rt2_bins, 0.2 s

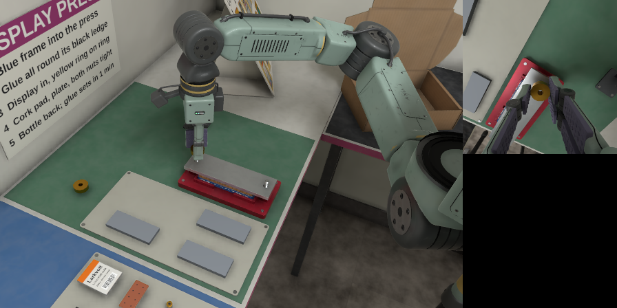R 663 70 81, 0 -1 -100, 77 -64 1, 28. Base. Camera 222 516 661, 45 -57 -69, -75 -66 6

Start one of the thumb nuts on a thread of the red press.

0 128 129 126 130 129 128 209 128 128 128
